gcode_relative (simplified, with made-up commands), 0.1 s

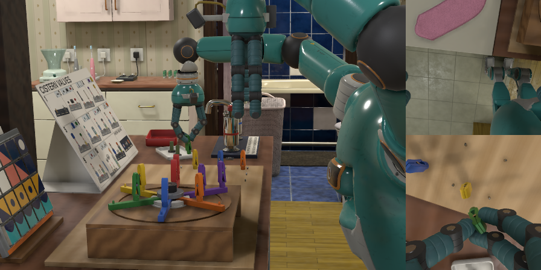R 494 -513 98, -1 0 -100, 94 34 -1, 0, tips 0 -7 144, 12 13 146, -12 2 144. L 344 296 324, 0 0 -100, 0 -100 0, 126, tips 0 75 145, 12 -74 147, -12 -74 147. Base. Camera 353 1223 466, 6 -98 -20, -100 -6 -2

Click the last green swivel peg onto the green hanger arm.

G4 P0
